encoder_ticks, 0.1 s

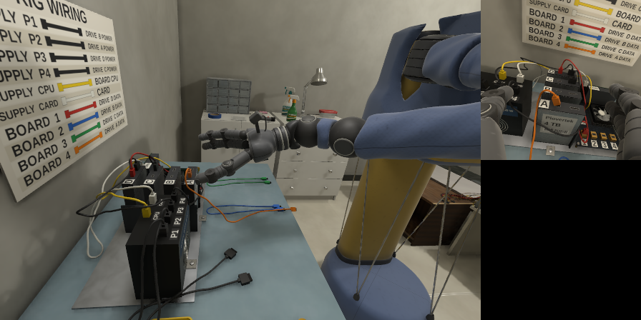R joints 86 5 115 129 -10 -44 0, 286 -939 1012, -1 -95 -30, -99 -4 15, 148, tips 0 -86 177, 15 85 179, -15 85 179. Torso joints 684. Base. Camera 787 -901 1231, -91 9 -41, 7 100 7
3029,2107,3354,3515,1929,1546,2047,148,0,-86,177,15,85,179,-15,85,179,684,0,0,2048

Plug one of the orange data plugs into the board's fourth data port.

3122,2140,3300,3523,2134,1522,1797,130,0,-76,176,15,75,178,-15,75,178,684,0,0,2048
